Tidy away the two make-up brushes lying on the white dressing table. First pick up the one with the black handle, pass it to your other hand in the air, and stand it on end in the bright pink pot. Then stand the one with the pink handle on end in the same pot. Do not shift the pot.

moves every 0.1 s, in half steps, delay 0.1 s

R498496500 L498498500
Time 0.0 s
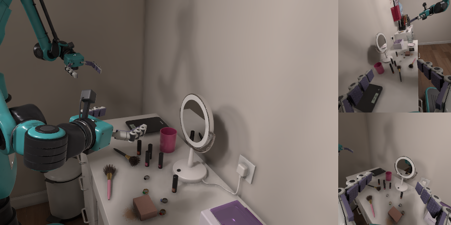C525 R473576401539520590590514458116e400489378 L411589541571529435432501426116e345493534

R498502500 L498502500
R498512500e502516500 L498512500e502516502
R498528500e502532500 L498528500e500532500
R498546500e504548498 L498546500e502548502
R498558500e508558494 L498558500e504558510
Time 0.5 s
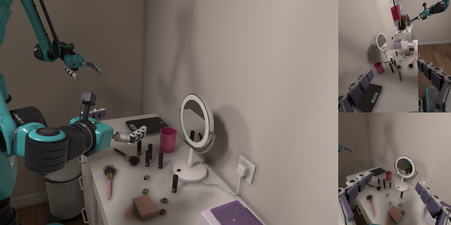C525 R474578401539520590590514458116e400491378 L411591541571529435432501426116e345495534

R496558500e508558496 L498558500e504560508
R496556500e506558498 L498556500e502560506
R498556498e502560500 L496556500e502560502
R498554498e500558500 L496554498e500558500
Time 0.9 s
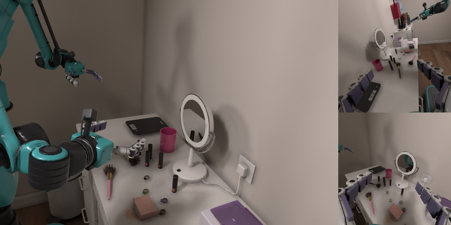C525 R473588401539520590590514458116e401500377 L411601541571529435432501426116e345504536

R498552498e500556500 L498552498e500556500
R498550500e500554500 L498550500e500554500
R498550500e500554500 L498550500e502556500
R498552500e500556502 L498552500e500556500
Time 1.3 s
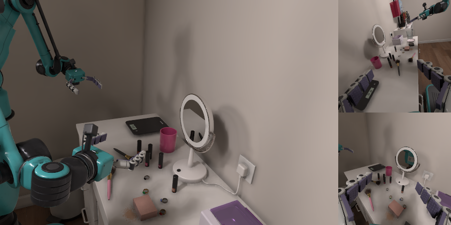C525 R473597401539520590590514458116e401509377 L411610541571529435432501426116e345513535

R498546500e496552504 L498548500e500552496
R498534500e492544508 L498534500e496542492
L498518500
hold
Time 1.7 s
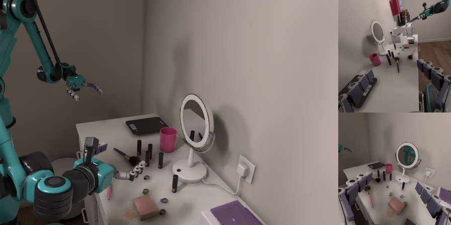C525 R474605401539520590590514458116e401517378 L411618541571529435432501426116e345522535

hold
hold
R496504516496494498500
R492508536492488496500
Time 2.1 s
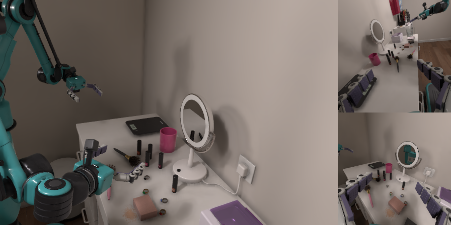C525 R473606401539520590590514458116e400519379 L411619541571529435432501426116e344523534

R487516570484478492500
R483524600478470490500
R481532622472464488500
R479536634472460486484
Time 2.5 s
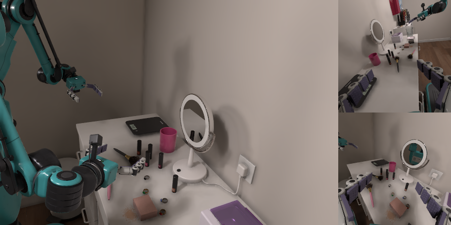C525 R472608410531525592594508467116e401518382 L411619541571529435432501426116e345523534

R477538638472460486500
R477538638472462486469
R477540638472462488500
R477542638472464488475
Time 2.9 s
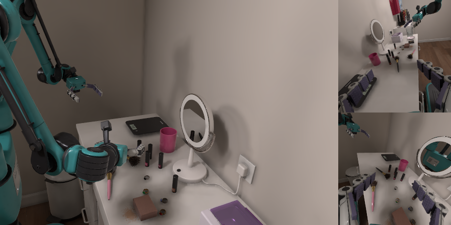C525 R469615432513538592599497488093e403517392 L411619541571529435432501426116e345523534

R477546638472464488500
R477548636472464486479
R477550634472462486500
R477552632472462486480
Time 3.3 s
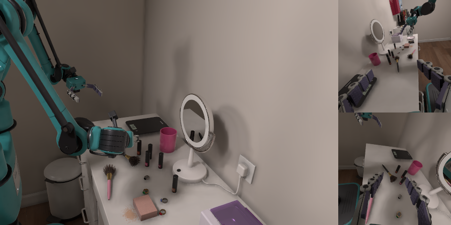C525 R466622454497551586599490509058e405517403 L411619541571529435432501426116e344523534

R477556630472462486500
R477562626472462486500
R477564620472460486500
R479568612470460486500
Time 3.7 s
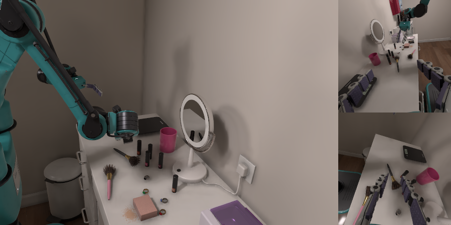C525 R463632476484565574594486532038e408519415 L411619541571529435432501426116e344523534

R479570598470460486500
R479572586470460486500
R479574568472462486500
R482572554474464486500
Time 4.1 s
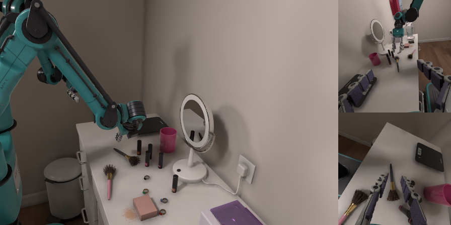C525 R459644493474577558583487555038e413525428 L411619542571529435432501426116e344523534

R486560536478470488500
R490544520484476492500
R494524508490486496500
hold
